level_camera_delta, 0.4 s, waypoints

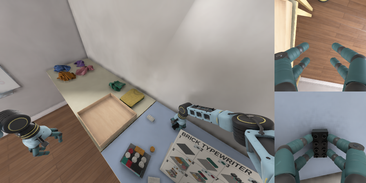R 317 717 388, 0 100 0, -47 0 88, 25, tips 19 -21 130, 19 20 130, -19 20 130, -19 -21 130. L -428 517 179, 0 100 1, -49 1 -87, 45, tips 18 31 131, 19 -30 131, -19 -31 131, -19 30 131. Base. Camera 738, 0 67 74, 100 0 0

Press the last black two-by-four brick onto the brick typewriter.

R499485499499501500486t500529484i500458472m500457471r500543471 L499500500500500500499t500500500i500500500m500500500r500499500 B500500500
